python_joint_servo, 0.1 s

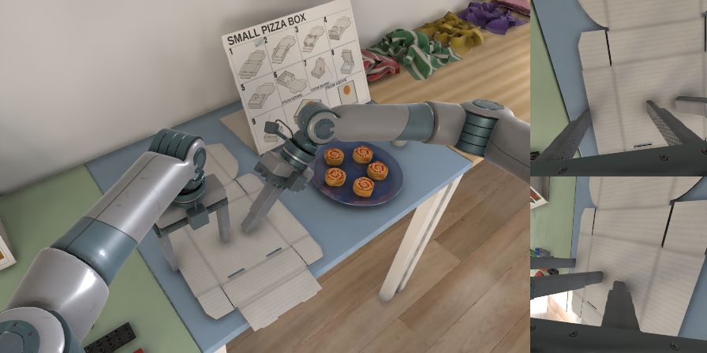R joints 74 25 -77 90 95 -60 58, 647 60 756, 1 65 -76, 0 -76 -65, 0. L joints 91 33 -94 91 92 -86 54, 656 176 757, 0 -2 -100, -6 -100 2, 103. Torso joints 514. Base. Camera 220 349 1421, 56 -43 -71, -60 -80 1
right.servo_j([1.299, 0.437, -1.347, 1.569, 1.664, -1.045, 1.020])
right.gripper.move(0.000)
left.servo_j([1.593, 0.582, -1.637, 1.588, 1.601, -1.497, 0.945])
left.gripper.move(0.103)
torso.move(0.514)
base.move(0.000, 0.000, 0.000)

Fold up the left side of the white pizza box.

right.servo_j([1.289, 0.426, -1.356, 1.559, 1.659, -1.043, 1.017])
left.servo_j([1.611, 0.569, -1.618, 1.587, 1.626, -1.511, 0.955])
left.gripper.move(0.100)
